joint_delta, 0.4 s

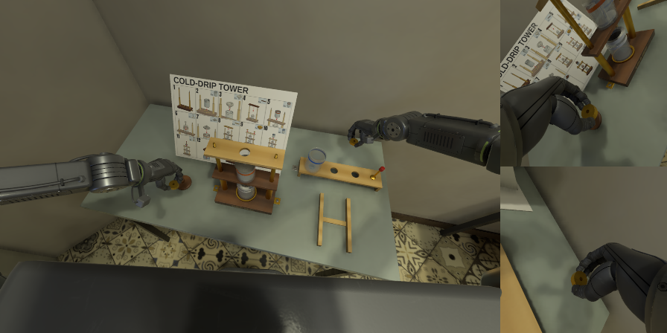R joints 80 52 -117 70 92 -18 6, 607 -348 97, 0 0 -100, 96 27 0, 21, tips 12 20 104, 20 53 105, 5 54 106, -8 36 47, -18 35 43. L joints 84 78 -123 129 36 -32 41, 384 246 135, -1 3 -100, -82 58 2, 20, tips 12 -22 104, 20 -55 106, 5 -54 105, -8 -35 47, -18 -35 43. Torso joints 767. Base. Head 3 59. Camera 122 4 682, 52 3 -85, 5 -100 0

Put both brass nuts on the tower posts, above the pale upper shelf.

R501501500501499500501485t501515496i499494498m500492497r500500500l500500500 L645513459481717494339486t501485496i499509498m499506498r500500500l500500500 B500500500 E500500
